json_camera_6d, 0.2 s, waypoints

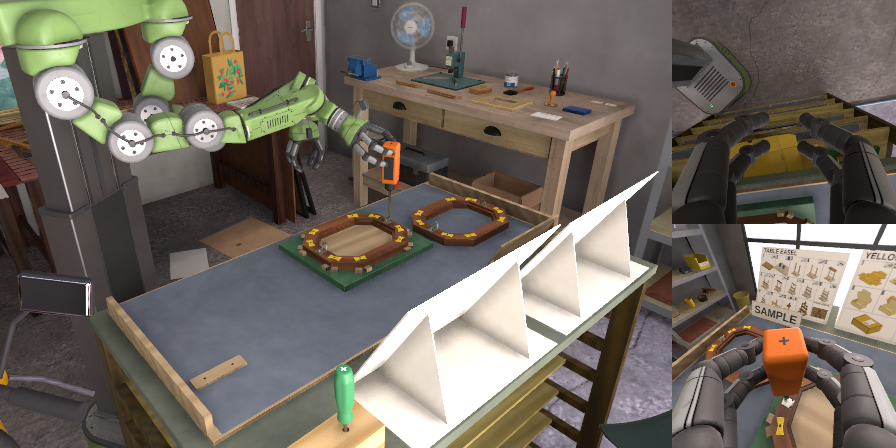R 142 -184 1443, 82 56 -10, -40 43 -81, 35, tips 19 -26 145, 18 25 145, -18 27 146, -18 -24 145. L -100 -190 1772, 2 89 46, 88 -23 41, 32, tips 19 24 146, 18 -24 147, -18 -24 147, -18 24 147. Base. Camera 1633, -2 -89 -46
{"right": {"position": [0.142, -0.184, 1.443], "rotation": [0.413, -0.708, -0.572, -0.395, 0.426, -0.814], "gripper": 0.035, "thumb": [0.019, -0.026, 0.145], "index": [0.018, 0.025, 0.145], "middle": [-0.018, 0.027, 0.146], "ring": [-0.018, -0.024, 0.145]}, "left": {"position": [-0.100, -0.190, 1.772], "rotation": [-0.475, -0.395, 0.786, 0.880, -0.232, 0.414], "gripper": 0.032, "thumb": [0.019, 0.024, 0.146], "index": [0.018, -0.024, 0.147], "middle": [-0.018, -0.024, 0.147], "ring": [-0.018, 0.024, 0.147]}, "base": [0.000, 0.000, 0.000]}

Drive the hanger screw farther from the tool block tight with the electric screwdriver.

{"right": {"position": [0.142, -0.176, 1.447], "rotation": [0.417, -0.706, -0.573, -0.398, 0.425, -0.813], "gripper": 0.021, "thumb": [0.019, 0.007, 0.130], "index": [0.019, -0.021, 0.119], "middle": [-0.017, -0.021, 0.118], "ring": [-0.017, 0.019, 0.122]}, "left": {"position": [-0.100, -0.190, 1.771], "rotation": [-0.477, -0.401, 0.782, 0.879, -0.232, 0.417], "gripper": 0.033, "thumb": [0.019, 0.024, 0.147], "index": [0.018, -0.024, 0.146], "middle": [-0.018, -0.024, 0.147], "ring": [-0.018, 0.025, 0.146]}, "base": [0.000, 0.000, 0.000]}
